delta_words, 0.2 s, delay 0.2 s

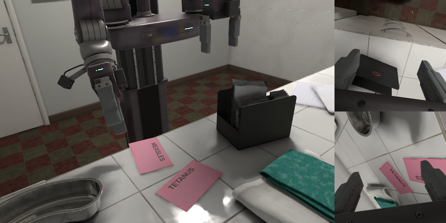R -124 256 463, 26 74 -62, -10 65 75, 94. L 138 159 712, 0 100 0, 84 0 55, 94. Camera 1332, -3 45 89, 100 6 0

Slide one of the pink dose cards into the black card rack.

R right 37 down 23 away 30 tipnear 18 ccw 17 tipright 2 L right 0 tipaway 0
